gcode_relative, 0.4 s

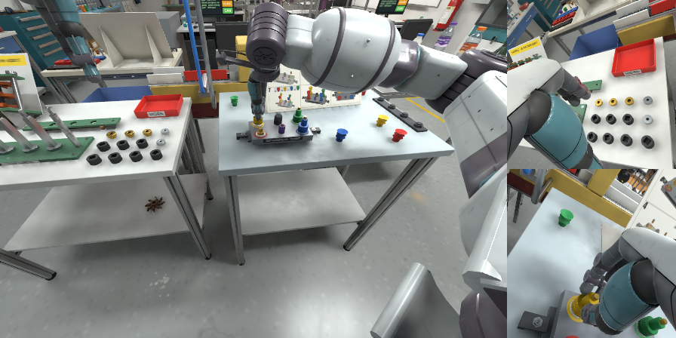R 675 -415 79, 0 0 -100, 74 -68 1, 12, tips 19 41 153, 34 73 154, 9 74 153. L 768 -45 265, 0 0 -100, -100 0 0, 119, tips 22 14 152, 30 -130 154, 6 -130 154. Base. Camera 240 -51 377, 55 -44 -71, -62 -78 0

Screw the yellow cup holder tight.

T1 G91 G1 X-0.2 Y-0.9 Z-0.2 A0.2 B0.5 C35.5 S19.2
T1 M100 (thumb) -0.1 -4.6 0.3
T1 M100 (index) 0.1 3.8 0.1
T1 M100 (middle) 0.0 2.3 0.0
